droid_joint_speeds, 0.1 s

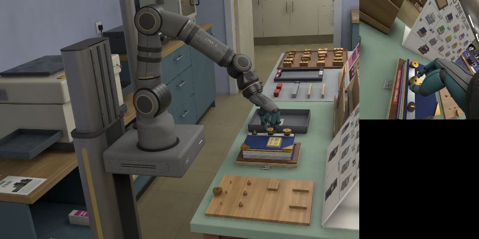R joints 7 -2 15 130 -47 31 76, 445 -5 73, -1 0 -100, 85 -52 -1, 10, tips 13 24 104, 13 56 106, 5 37 53. Torso joints 504. Base. Camera 635 -1274 588, -34 88 -34, 94 32 -10

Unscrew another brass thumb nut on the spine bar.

[-0.33, -0.04, -0.66, 0.05, 1.84, -0.43, -2.74, 1.00, 0.000, 0.000, 0.000, 0.000, 0.000, 0.000, 0.000, 0.000, 0.000, 0.000, 0.000, 0.000, 0.00]
